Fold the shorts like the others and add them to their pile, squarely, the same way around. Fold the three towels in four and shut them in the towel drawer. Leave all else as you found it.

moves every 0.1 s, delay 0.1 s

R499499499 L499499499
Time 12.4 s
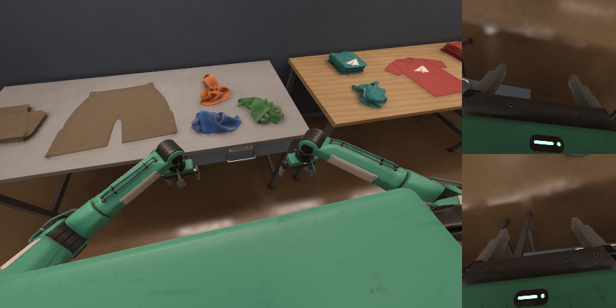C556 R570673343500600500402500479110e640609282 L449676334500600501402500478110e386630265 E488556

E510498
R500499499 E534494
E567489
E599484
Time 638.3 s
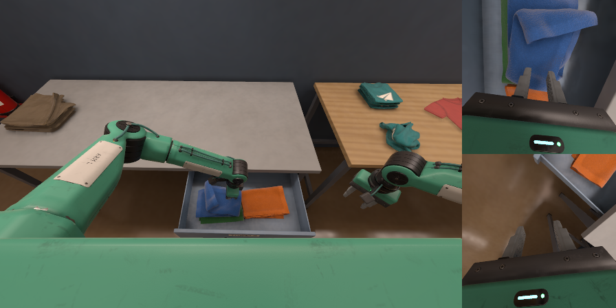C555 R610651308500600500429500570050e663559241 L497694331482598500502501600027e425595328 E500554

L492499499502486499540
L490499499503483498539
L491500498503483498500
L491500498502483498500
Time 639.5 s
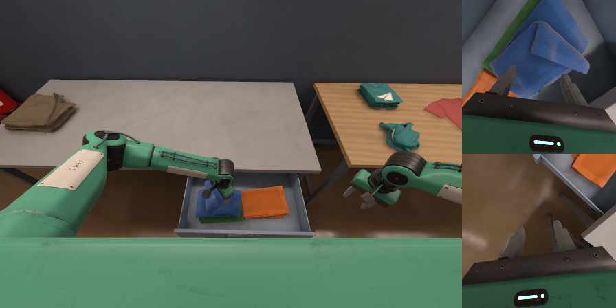C555 R610651308500600500429500570050e663559241 L488694330489599499439494579077e411600322 E500554

L491500499502483498500
L492501498501484498500
L492501499501484499500e491503495
L492501498501483499500e491502495
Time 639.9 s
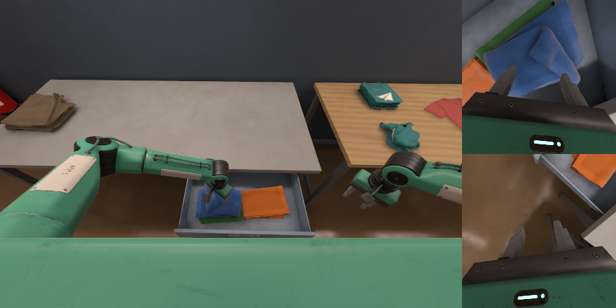C555 R610651308500600500429500570050e663559241 L485695330492600499421494561077e405602319 E500554

L491501498501483498500
L491502498501483498500
L491503498501483498500
L492503498501483498500
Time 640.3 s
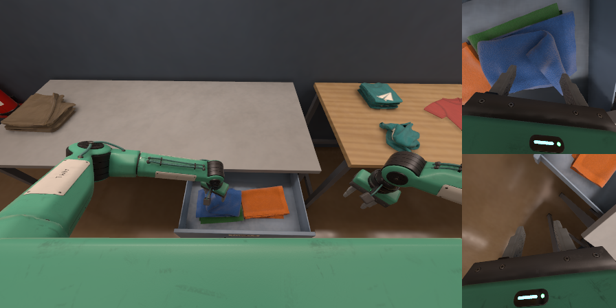C555 R610651308500600500429500570050e663559241 L481696330495600499407495536077e399605315 E500554

L492503499501483498500
L492504499501483498500
L493506498501484498500
L494506499501484499500e495505493
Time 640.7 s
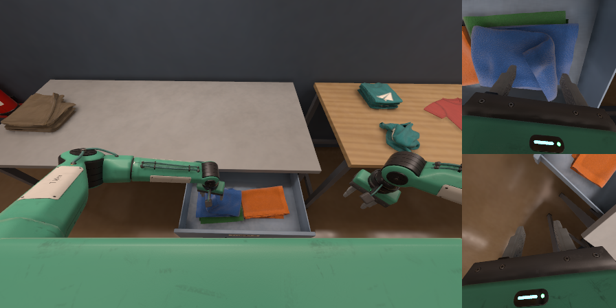C555 R610651308500600500429500570050e663559241 L478698330497600499401497514077e396607312 E500554

L494508499501483499500e496506493
L495514499501484499500e498509492
L496521499501487499500e501513492
L498525499500492499500e505513493
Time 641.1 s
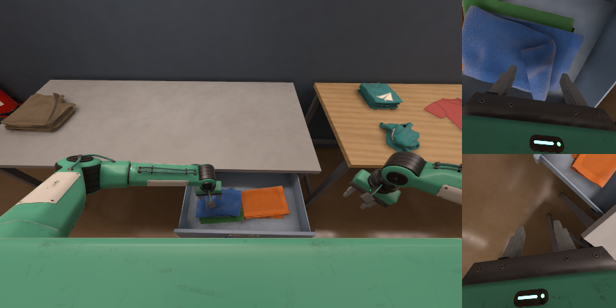C555 R610652308500600500429500570050e663559241 L476703329499600500401499487077e394612307 E500554

L499525499500496500500
L499515499
L499505499
hold
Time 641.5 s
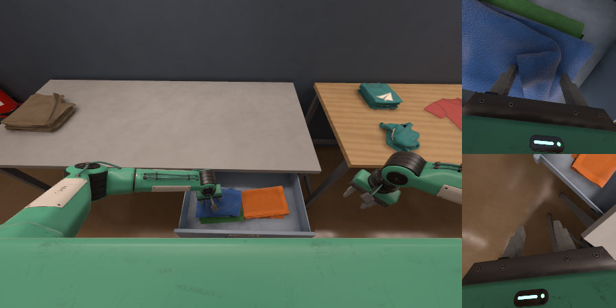C555 R610652308500600500429500570050e663559241 L475712330499600500402499482077e396615306 E500554

hold
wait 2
L499500499
L499501499
L499502499
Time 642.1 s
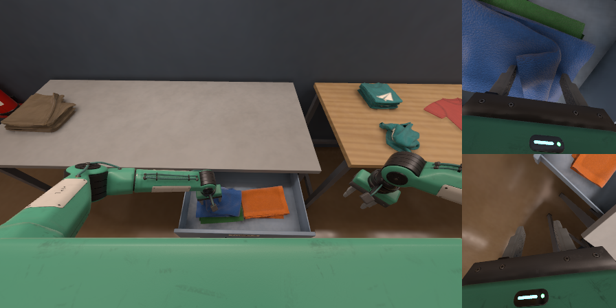C555 R610652308500600500429500570050e663559241 L475712330499600500402499482077e396615306 E500554

hold
L500501500
hold
hold
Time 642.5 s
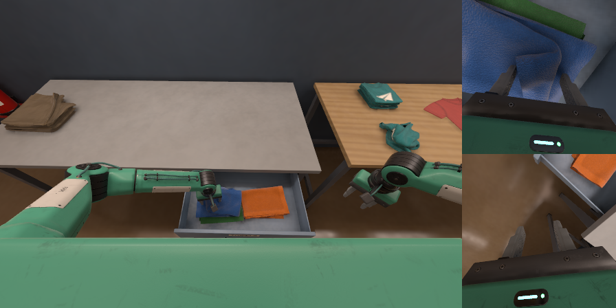C555 R610652308500600500429500570050e663559241 L475713330499600500402499482077e396616306 E500554

L499499499
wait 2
L495498498500500499479
L491497498
L492498498
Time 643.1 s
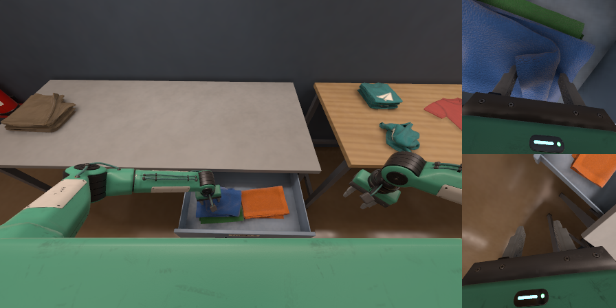C555 R610652308500600500429500570050e663559241 L473712329500600500402500482056e394615305 E500554

hold
hold
hold
hold
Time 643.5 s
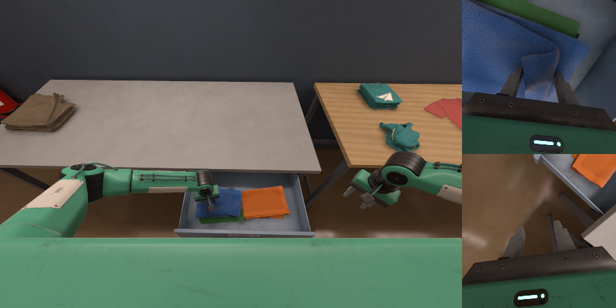C555 R610652308500600500429500570050e663559241 L473712329500600500402500482056e394615305 E500554

hold
hold
L494499498500500500479
L490499498
hold
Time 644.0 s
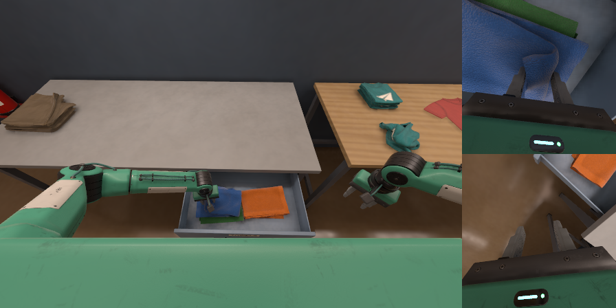C555 R610652308500600500429500570050e663559241 L471712329500600500402500482035e393615304 E500554

L497499499
hold
hold
hold
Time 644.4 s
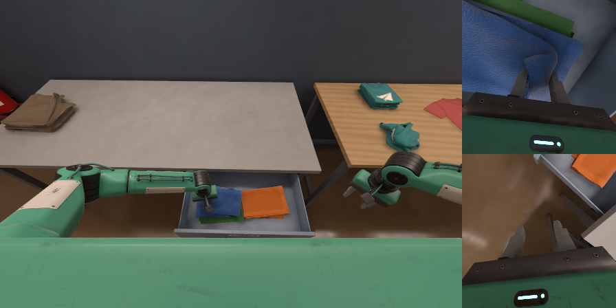C555 R610652308500600500429500570050e663559241 L470712329500600500402500482035e392614304 E500554

hold
hold
L497500499501500500490
L495500498501500500490
L495499498500500500490
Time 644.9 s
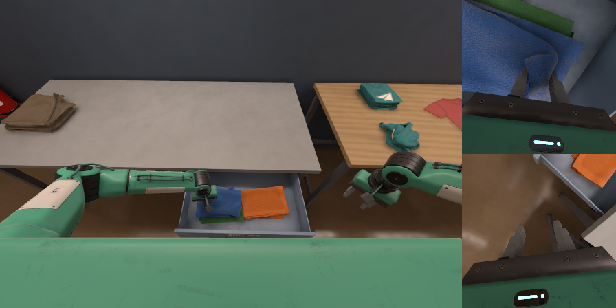C555 R610652308500600500429500570050e663559241 L470712329500600500402500482031e391614304 E500554

L498499499
hold
hold
hold
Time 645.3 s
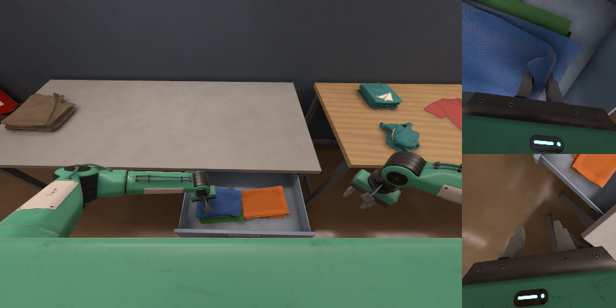C555 R610652308500600500429500570050e663559241 L469712328500600500402500482021e391614303 E500554

hold
hold
hold
L499499499500500500497
hold
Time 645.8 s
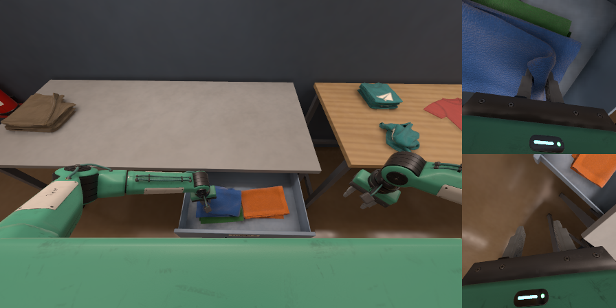C555 R610652308500600500429500570050e663559241 L469712328500600500402500482021e391614303 E500554

L499499500500500500497
L499500500500500500497
hold
L500499499500500500497
